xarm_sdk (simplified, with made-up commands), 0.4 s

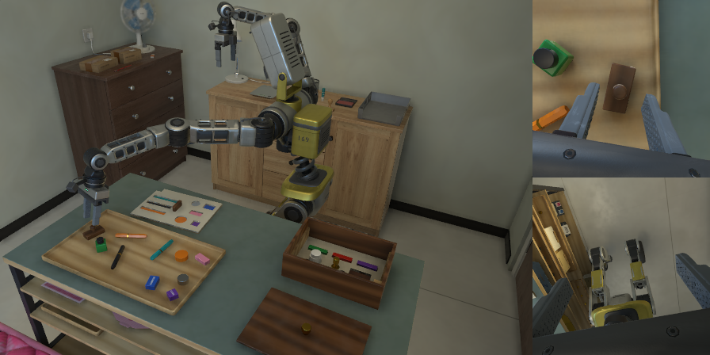R 390 -103 1246, 0 0 -100, 0 -100 0, 110. L 431 707 905, 7 25 -97, 96 -27 0, 46. Base. Camera -554 1466 1747, 36 -78 -51, -90 -44 4
right.set_servo_cartesian([389.8, -103.0, 1246.5, -180.0, 0.0, 0.0])
right.set_gripper_position(850)
left.set_servo_cartesian([430.6, 706.9, 905.0, 179.9, -15.1, 74.5])
left.set_gripper_position(357)
base.move(0.0, 0.0, 0.0)

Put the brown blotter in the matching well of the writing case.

right.set_servo_cartesian([389.9, -102.9, 1246.4, -180.0, 0.0, 0.0])
left.set_servo_cartesian([430.1, 706.6, 875.1, 179.9, -15.1, 74.5])
